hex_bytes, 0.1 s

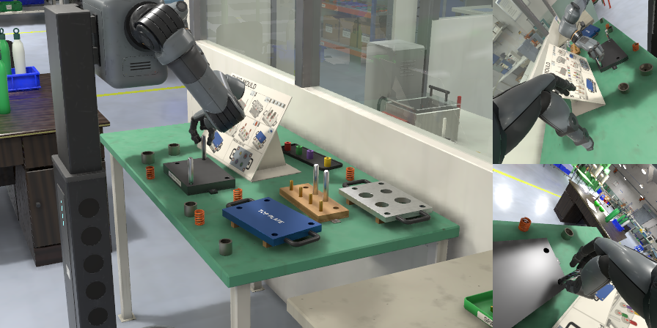R -148 728 2324, -1 100 7, -85 -5 53, 29, tips 16 24 123, 26 69 124, 6 72 124, -13 40 65. L -211 575 2653, 0 100 -1, -64 1 77, 96, tips 17 13 122, 29 -106 123, 6 -107 125, -18 -107 121. Base. Camera 828, 0 33 94, 100 1 0

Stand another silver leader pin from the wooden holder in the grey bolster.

8027FE7E1800800800A8980C7DE7FF801815800800817801800800800800800800800800800000800800800800800800800800800800800800800800800
